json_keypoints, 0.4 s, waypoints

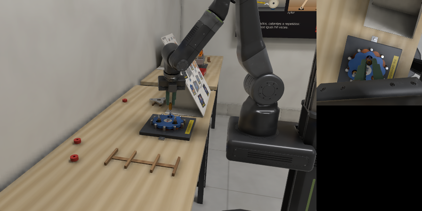R 424 -29 108, 9 -24 -97, -94 -34 0, 14. Base. Camera 184 1013 494, 26 -90 -35, -96 -27 0
{"arm": {"points": [413.4, 0.4, 223.5, 439.8, -23.1, 107.6, 408.1, -34.7, 107.6]}, "base": [0.0, 0.0, 0.000]}

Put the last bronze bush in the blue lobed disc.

{"arm": {"points": [412.9, 0.4, 220.1, 436.1, -24.3, 104.2, 411.1, -33.4, 104.2]}, "base": [-0.1, -0.1, 0.000]}
